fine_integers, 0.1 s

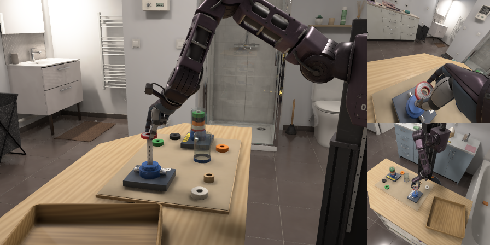R 332 -553 985, 27 -21 -94, -62 -78 0, 28, tips 13 10 105, 12 64 105, 5 37 54, -9 35 49, -18 34 44. Base. Camera 1010 12 1282, -80 -53 -29, -55 83 0
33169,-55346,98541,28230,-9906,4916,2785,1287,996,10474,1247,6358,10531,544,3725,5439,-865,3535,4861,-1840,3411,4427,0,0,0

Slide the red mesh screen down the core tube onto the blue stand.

33172,-55358,97879,28228,-9894,4913,1330,1366,1868,10427,1331,5493,10416,540,3723,5491,-902,3572,4905,-1769,3360,4492,8,-7,1
